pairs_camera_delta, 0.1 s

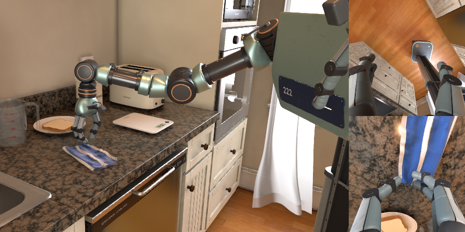R -305 74 1152, -8 95 29, -54 20 -82, 22, tips 0 -20 145, 12 19 146, -12 19 147. L 224 0 390, -5 95 32, -28 -32 91, 126, tips 0 75 145, 12 -74 147, -12 -74 147. Camera 1404, 5 -95 -32

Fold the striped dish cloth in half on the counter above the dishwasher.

R: position x=+19 y=+1 z=-28 rotation rx=+0.2 ry=+5.2 rz=+1.7 grip=+1 thumb thumb_x=+0 thumb_y=-1 thumb_z=+0 index index_x=+0 index_y=+0 index_z=+0 middle middle_x=+0 middle_y=+0 middle_z=+0 | L: position x=+0 y=+0 z=+0 rotation rx=+0.0 ry=+0.0 rz=+0.1
